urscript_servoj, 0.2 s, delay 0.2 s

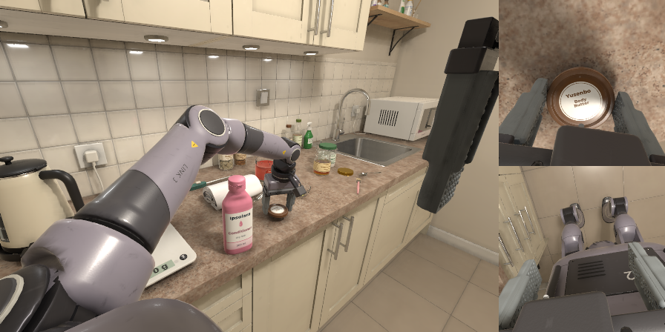R joints 134 -4 -74 70 -49 112 -90, 274 52 1272, 0 0 -100, 0 -100 0, 94. L joints -63 140 25 54 -54 65 -116, 549 523 943, 6 18 -98, 92 -38 -1, 71. Torso joints 370. Camera 113 75 1332, 55 75 -37, 81 -59 0
servoj([2.3433, -0.0737, -1.2836, 1.2290, -0.8601, 1.9562, -1.5768]) # right
rq_move(0) # right
servoj([-1.1077, 2.4372, 0.4378, 0.9430, -0.9423, 1.1263, -2.0197]) # left
rq_move(63) # left
set_torso([0.370])

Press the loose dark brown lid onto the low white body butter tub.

servoj([-1.0354, 2.4980, 0.3668, 0.9169, -0.9236, 1.2447, -1.7478]) # left
rq_move(89) # left
